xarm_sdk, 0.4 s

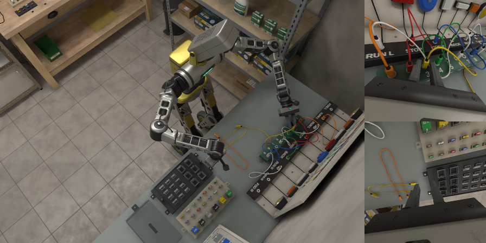R 470 -330 1028, 0 0 -100, 0 -100 0, 28. L 633 206 900, 77 -43 -47, -48 -88 0, 22. Base. Camera 726 -736 2469, -34 29 -89, 71 70 -5
right.set_servo_cartesian([470.2, -330.3, 1027.7, 180.0, -0.1, 0.0])
right.set_gripper_position(214)
left.set_servo_cartesian([633.0, 206.3, 900.2, 179.7, -62.0, -28.7])
left.set_gripper_position(169)
base.move(0.0, 0.0, 0.0)

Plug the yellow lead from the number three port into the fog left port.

right.set_servo_cartesian([470.1, -330.1, 1027.3, 180.0, -0.1, 0.0])
left.set_servo_cartesian([630.8, 207.0, 901.0, 179.5, -61.9, -28.4])
base.move(-0.1, 0.0, 0.0)
